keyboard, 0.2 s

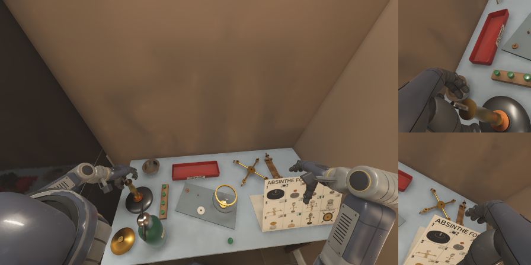R 353 483 257, 0 100 0, 11 0 99, 96, tips 15 -12 123, 21 106 124, 4 106 125, -13 107 122, -28 104 102. L -355 686 374, 0 100 0, -58 0 -81, 52, tips 15 -12 124, 24 -82 125, 6 -78 125, -10 -40 66, -21 -39 60. Base. Head 18 43. Camera 907, 0 68 73, 100 0 0

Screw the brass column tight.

L> a2 r1 x7 thumb 0 -2 0 index -1 4 0 middle 0 4 0
